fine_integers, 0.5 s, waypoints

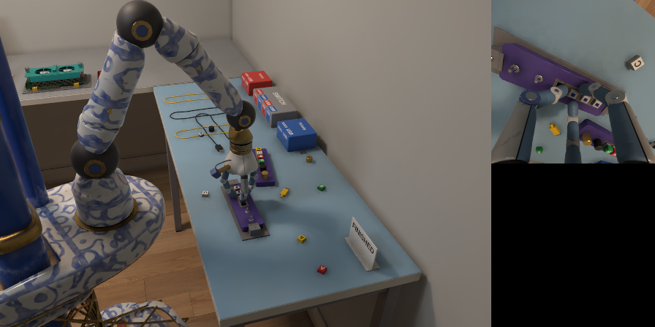R 388 -156 40, 0 0 -100, 47 89 0, 23, tips 0 -18 147, 18 10 147, -17 10 146. Base. Camera -258 -909 806, 55 63 -55, 76 -66 1
38808,-15607,3981,7523,30461,-4,2250,0,-1804,14665,1766,963,14674,-1711,958,14615,0,0,0

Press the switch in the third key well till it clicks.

38753,-15567,5166,7522,30460,-5,2272,0,-1904,14665,1662,959,14638,-1706,934,14595,6,-3,0
